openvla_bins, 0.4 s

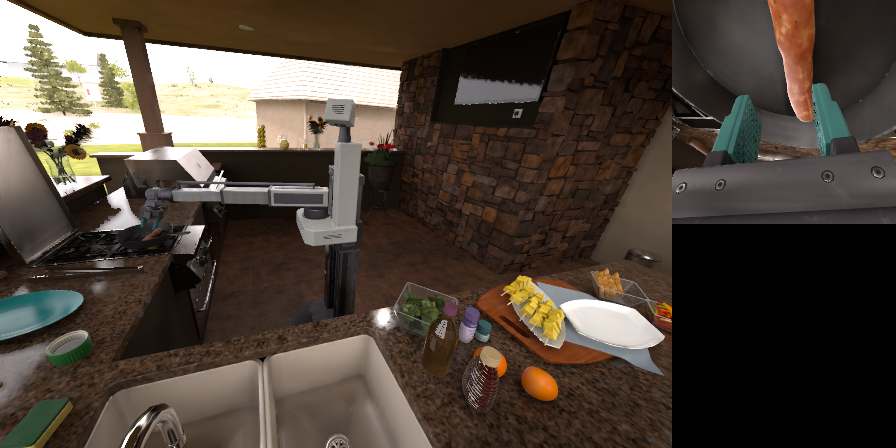R -1026 11 1374, -30 94 19, 94 25 23, 47. Base. Camera 1592, 4 -92 -40

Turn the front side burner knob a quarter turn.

129 115 122 129 129 127 128 128 128 128
